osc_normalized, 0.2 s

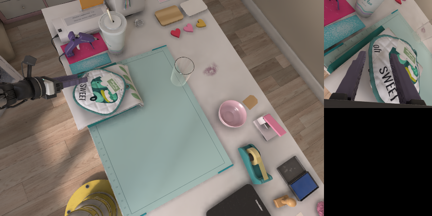R 527 134 127, 69 -45 -57, -18 -87 47, 44. Camera 248 -164 828, 35 -2 -93, 27 -95 13

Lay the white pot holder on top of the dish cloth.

[-0.040, 0.071, 0.209, 0.000, 0.000, 0.000, -0.52]
